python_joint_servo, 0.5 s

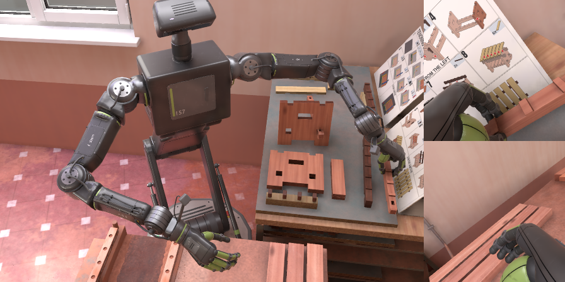R joints 57 44 -70 93 78 -24 56, 567 -56 924, -3 83 -55, 100 4 0, 46, tips 16 17 125, 21 77 126, 3 77 125, -12 78 121, -28 79 109. L joints 25 80 -35 92 43 -70 78, 439 593 865, 0 1 -100, -50 -87 0, 16, tips 15 -31 124, 25 -62 126, 7 -63 125, -10 -41 57, -21 -41 52. Torso joints 407. Base. Camera 1266 -325 1972, -72 24 -65, 35 94 -4
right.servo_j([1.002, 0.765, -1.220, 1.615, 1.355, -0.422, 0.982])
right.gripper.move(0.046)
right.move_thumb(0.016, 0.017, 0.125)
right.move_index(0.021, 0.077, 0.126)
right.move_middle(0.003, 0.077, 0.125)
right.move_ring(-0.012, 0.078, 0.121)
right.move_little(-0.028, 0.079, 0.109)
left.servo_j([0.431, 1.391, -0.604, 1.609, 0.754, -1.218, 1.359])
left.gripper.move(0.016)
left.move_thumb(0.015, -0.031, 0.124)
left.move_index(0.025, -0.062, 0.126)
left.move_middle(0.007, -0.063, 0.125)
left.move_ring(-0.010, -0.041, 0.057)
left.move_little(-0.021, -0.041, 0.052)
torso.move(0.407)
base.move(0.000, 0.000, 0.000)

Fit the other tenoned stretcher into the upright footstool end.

right.move_thumb(0.015, 0.016, 0.125)
right.move_index(0.021, 0.078, 0.126)
right.move_middle(0.004, 0.077, 0.125)
right.move_little(-0.028, 0.080, 0.109)
left.servo_j([0.438, 1.409, -0.596, 1.653, 0.771, -1.238, 1.351])
left.gripper.move(0.001)
left.move_thumb(0.018, -0.056, 0.115)
left.move_index(0.021, -0.050, 0.122)
left.move_middle(0.006, -0.052, 0.121)
left.move_ring(-0.010, -0.043, 0.056)
left.move_little(-0.021, -0.041, 0.051)
